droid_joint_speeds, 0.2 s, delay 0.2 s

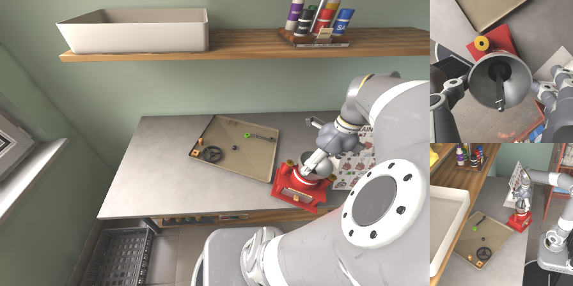R joints 30 -12 -9 120 -26 82 -3, 333 -231 1043, 2 -4 -100, 53 -85 4, 105, tips 0 -67 176, 30 95 176, 0 61 178, -30 97 176. Torso joints 635. Base. Camera 19 153 1504, 68 -3 -73, -4 -100 0

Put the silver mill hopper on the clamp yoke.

[-0.01, -0.03, 0.02, -0.15, -0.09, 0.23, -0.04, 0.26, 0.000, -0.015, 0.002, 0.000, 0.000, 0.000, 0.000, 0.018, -0.001, 0.000, 0.000, 0.000, 0.000, 0.000, 0.000, 0.00]
